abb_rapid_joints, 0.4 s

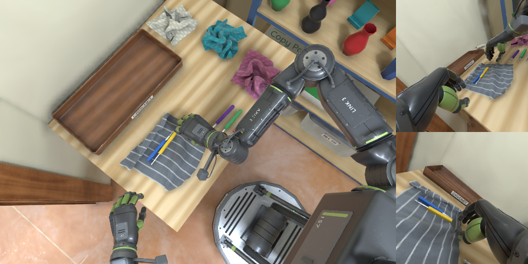R joints 90 27 -109 112 27 -77 103, 529 -59 66, 28 0 -96, 96 -3 28, 21, tips 15 29 125, 21 65 125, 4 65 126, -13 66 122, -27 68 109. L joints 46 65 -50 108 95 -35 -8, 501 196 110, 13 -43 -89, -76 53 -37, 24, tips 15 -27 124, 21 -66 126, 4 -67 125, -13 -67 122, -28 -69 109. Torso joints 385. Base. Camera 375 97 933, 14 -21 -97, -81 -59 1
T_ROB_R: MoveAbsJ [89.8,27.4,-109.1,111.8,26.9,-77.0,103.4], vmax, fine, tool0;
T_ROB_R: g_MoveTo 21.4;
T_ROB_R: Set_thumb [15.1,28.6,124.7];
T_ROB_R: Set_index [20.8,64.9,125.3];
T_ROB_R: Set_middle [4.3,65.1,125.6];
T_ROB_R: Set_ring [-12.8,65.8,121.9];
T_ROB_R: Set_little [-27.3,67.7,109.4];
T_ROB_L: MoveAbsJ [45.6,65.3,-50.0,107.8,94.5,-35.4,-7.6], vmax, fine, tool0;
T_ROB_L: g_MoveTo 24.4;
T_ROB_L: Set_thumb [14.8,-27.4,124.2];
T_ROB_L: Set_index [21.2,-66.4,125.6];
T_ROB_L: Set_middle [3.6,-67.0,125.3];
T_ROB_L: Set_ring [-12.8,-67.2,121.6];
T_ROB_L: Set_little [-28.0,-69.2,109.3];
Set_torso [385.0];
Set_base [0.0,0.0,0.0];

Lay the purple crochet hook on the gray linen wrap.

T_ROB_R: MoveAbsJ [92.1,38.2,-108.1,118.5,34.9,-76.3,98.9], vmax, fine, tool0;
T_ROB_R: g_MoveTo 21.7;
T_ROB_R: Set_thumb [15.2,28.7,124.8];
T_ROB_R: Set_index [20.8,65.3,125.3];
T_ROB_R: Set_middle [4.3,65.5,125.6];
T_ROB_R: Set_little [-27.3,68.1,109.4];
T_ROB_L: MoveAbsJ [45.9,65.4,-49.9,107.9,94.6,-35.8,-7.3], vmax, fine, tool0;
T_ROB_L: g_MoveTo 24.2;
T_ROB_L: Set_thumb [14.8,-27.1,124.3];
T_ROB_L: Set_index [21.1,-66.2,125.6];
T_ROB_L: Set_middle [3.6,-66.7,125.3];
T_ROB_L: Set_ring [-12.8,-66.9,121.5];
T_ROB_L: Set_little [-28.0,-68.7,109.4];
Set_torso [382.5];
Set_base [0.0,-0.1,0.0];
